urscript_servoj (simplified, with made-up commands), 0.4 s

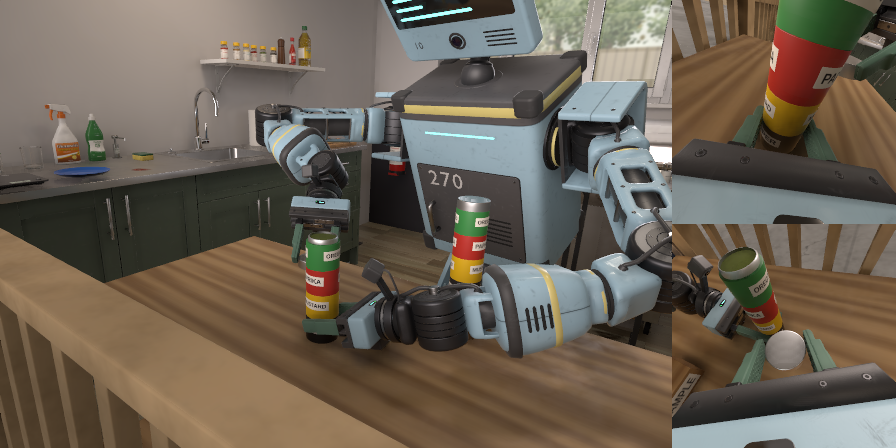R joints 116 39 -106 120 -147 44 68, 532 -39 959, 61 51 -60, 65 -76 2, 52. L joints 85 37 -83 83 -33 28 -86, 576 36 882, 23 -93 -29, -97 -24 1, 53. Torso joints 426. Base. Camera 1002 526 1236, -65 -70 -28, -74 68 2
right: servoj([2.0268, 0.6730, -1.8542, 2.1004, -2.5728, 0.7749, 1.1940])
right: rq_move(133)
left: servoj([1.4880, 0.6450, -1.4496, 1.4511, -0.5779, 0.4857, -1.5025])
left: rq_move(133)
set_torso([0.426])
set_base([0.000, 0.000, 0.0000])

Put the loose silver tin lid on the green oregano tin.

right: servoj([2.2354, 0.6597, -1.8203, 2.1386, -2.2883, 0.7863, 1.1034])
right: rq_move(161)
left: servoj([1.4777, 0.6385, -1.4570, 1.4354, -0.5803, 0.4914, -1.5060])
left: rq_move(160)
set_torso([0.429])
set_base([0.000, 0.000, -0.0001])
